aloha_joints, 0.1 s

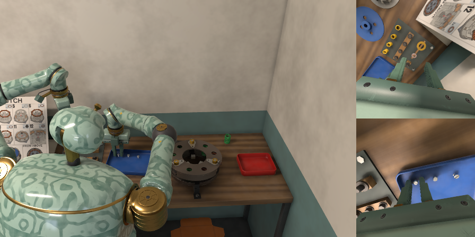R joints 115 -4 -101 67 -109 99 27, 559 69 22, 0 0 -100, 21 -98 0, 19. L joints 142 52 -102 103 -110 125 -40, 502 269 200, 1 0 -100, 73 68 0, 44. Torso joints 171. Base. Camera -512 -495 991, 81 22 -55, 27 -96 2
[2.471, 0.912, -1.773, 1.806, -1.922, 2.184, -0.697, 0.40, 1.999, -0.073, -1.761, 1.169, -1.901, 1.727, 0.471, 0.17, 0.171, 0.000, 0.000, 0.000]

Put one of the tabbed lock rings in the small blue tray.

[2.471, 0.913, -1.773, 1.807, -1.922, 2.184, -0.696, 0.40, 2.050, -0.069, -1.746, 1.170, -1.878, 1.769, 0.447, 0.17, 0.171, 0.000, 0.000, 0.000]
